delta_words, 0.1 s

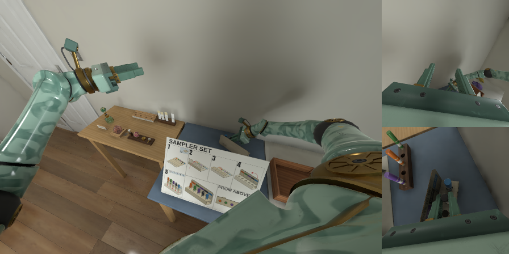R 252 626 514, -57 78 26, 43 1 90, 15. L -175 160 425, 85 -3 53, 53 -5 -85, 50. Base. Head -28 45. Camera 697, 0 71 71, 100 0 0

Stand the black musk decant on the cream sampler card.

R down 6 near 1 tipaway 0 close 6 L right 0 B500500500 E500500
